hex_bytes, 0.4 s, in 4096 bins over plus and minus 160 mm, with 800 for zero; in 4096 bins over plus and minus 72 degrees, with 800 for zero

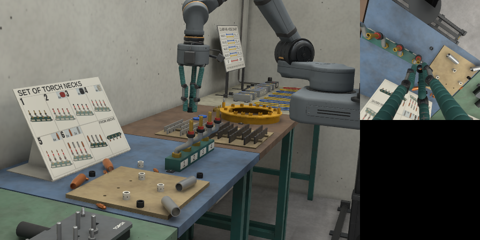R 42 272 1496, -1 100 0, 75 1 -66, 18. Base. Camera 475, 1 21 98, 100 -3 0

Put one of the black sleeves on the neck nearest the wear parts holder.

86F7F4808801801808E46800800800
